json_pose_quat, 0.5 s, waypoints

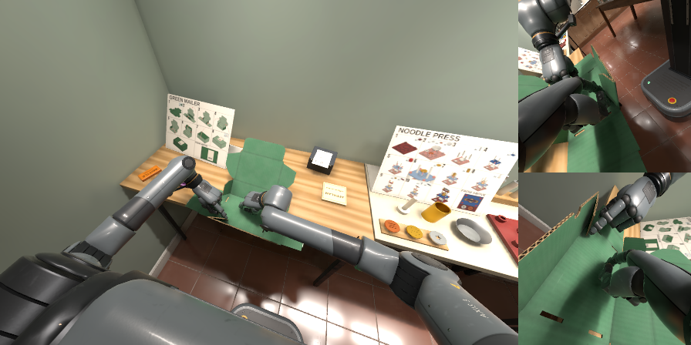R 478 154 816, 21 -6 -98, 20 98 -1, 0, tips 36 77 94, 30 111 120, 6 40 65, -13 38 60. L 425 320 823, -4 -4 -100, 5 100 -4, 0, tips 35 -78 94, 30 -111 121, 6 -40 65, -13 -38 60. Head 18 47. Camera 125 23 1453, 65 21 -73, 31 -95 0
{"right": {"position": [0.478, 0.154, 0.816], "rotation": [0.109, 0.100, 0.989, -0.017], "gripper": 0.000, "thumb": [0.036, 0.077, 0.094], "index": [0.030, 0.111, 0.120], "middle": [0.006, 0.040, 0.065], "ring": [-0.013, 0.038, 0.060]}, "left": {"position": [0.425, 0.320, 0.823], "rotation": [0.019, -0.025, -0.999, 0.020], "gripper": 0.000, "thumb": [0.035, -0.078, 0.094], "index": [0.030, -0.111, 0.121], "middle": [0.006, -0.040, 0.065], "ring": [-0.013, -0.038, 0.060]}, "head": [0.312, 0.820]}

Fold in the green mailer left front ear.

{"right": {"position": [0.478, 0.151, 0.810], "rotation": [0.107, 0.099, 0.989, -0.033], "index": [0.030, 0.108, 0.121]}, "left": {"position": [0.443, 0.384, 0.835], "rotation": [-0.054, 0.079, -0.995, 0.016], "index": [0.030, -0.111, 0.120], "middle": [0.006, -0.041, 0.065]}}
